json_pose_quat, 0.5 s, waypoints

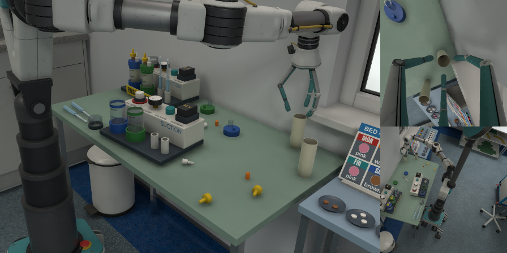R 701 -436 941, 11 1 -99, 70 -71 7, 62, tips 0 -37 200, 32 19 199, -33 19 200. Base. Camera -241 -1096 1394, 55 72 -44, 80 -59 3
{"arm": {"position": [0.701, -0.436, 0.941], "rotation": [0.015, 0.924, 0.379, 0.055], "gripper": 0.062, "thumb": [0.000, -0.037, 0.200], "index": [0.032, 0.019, 0.199], "middle": [-0.033, 0.019, 0.200]}, "base": [0.000, 0.000, 0.000]}

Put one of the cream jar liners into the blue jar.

{"arm": {"position": [0.703, -0.436, 0.925], "rotation": [0.013, 0.907, 0.420, 0.044], "gripper": 0.052, "thumb": [0.000, -0.035, 0.200], "index": [0.030, 0.018, 0.199], "middle": [-0.029, 0.017, 0.200]}}
